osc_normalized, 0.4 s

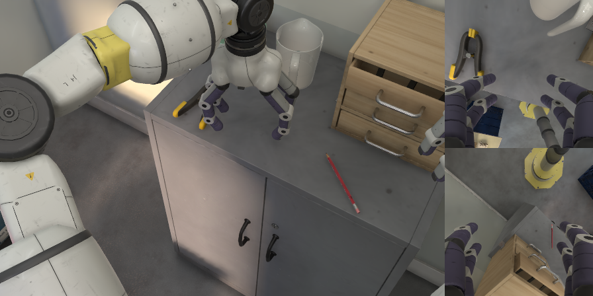R 660 -85 249, 0 0 -100, -46 89 0, 202, tips 29 -117 235, 29 116 235, -29 116 235, -29 -116 235. L 757 400 70, 3 -5 -100, 5 -100 5, 128, tips 29 82 235, 29 -71 234, -29 -71 234, -29 72 235. Camera 1 220 985, 57 19 -80, 29 -96 -2

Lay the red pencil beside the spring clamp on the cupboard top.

[0.000, 0.000, 0.000, 0.000, 0.000, 0.000, -1.00, 0.000, 0.000, 0.000, 0.000, 0.000, 0.000, 0.000, 0.000, 0.000, 0.000, 0.000, 0.000, -0.181, -0.321, 0.000, -0.048, -0.018, 0.258, 0.05, 0.000, -0.081, 0.000, 0.000, 0.090, 0.000, 0.000, 0.090, 0.000, 0.000, -0.091, 0.000]
